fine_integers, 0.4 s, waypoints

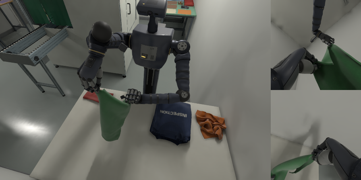R 678 -76 1365, 7 0 -100, 99 -14 7, 0, tips 14 39 125, 23 52 126, 4 52 126, -12 47 121, -28 49 109. L 590 19 1205, 94 11 33, 32 10 -94, 0, tips 18 -42 125, 20 -54 127, 3 -47 125, -12 -47 121, -28 -49 109. Base. Camera 960 198 1767, -62 -23 -75, -33 94 -1
67768,-7585,136528,23362,20228,813,0,1424,3880,12503,2251,5161,12610,440,5208,12612,-1213,4693,12129,-2760,4863,10934,59010,1863,120489,-9602,9125,-12007,0,1827,-4187,12487,1982,-5410,12651,296,-4700,12543,-1238,-4708,12137,-2788,-4908,10930,0,0,0

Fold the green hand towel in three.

67817,-8079,136059,22044,20852,1569,0,1965,7545,10577,1835,2980,11588,515,4130,11957,-1213,4688,12130,-2756,4859,10934,59572,4698,121629,-9828,10879,-13586,0,1969,-7720,10555,1875,-3258,11604,525,-3683,11950,-1239,-4703,12138,-2774,-4984,10929,-1,0,0
